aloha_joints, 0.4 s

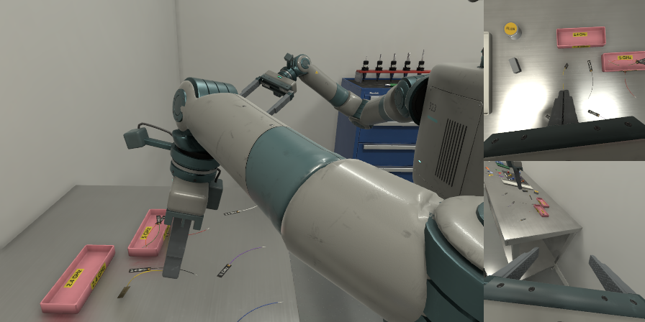R joints -8 68 38 117 -76 68 -38, 529 -458 180, 67 56 -49, 72 -65 25, 128. L joints 93 47 -82 106 -98 91 64, 650 261 82, 25 0 -97, 10 -99 2, 1. Torso joints 599. Camera 528 682 425, 3 -93 -36, -100 -3 0
[1.615, 0.822, -1.439, 1.850, -1.713, 1.590, 1.124, 0.01, -0.132, 1.181, 0.657, 2.041, -1.324, 1.196, -0.668, 1.00, 0.599]

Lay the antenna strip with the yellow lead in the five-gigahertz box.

[1.676, 0.824, -1.432, 1.908, -1.787, 1.497, 0.860, 0.04, -0.130, 1.184, 0.655, 2.040, -1.324, 1.194, -0.667, 1.00, 0.599]
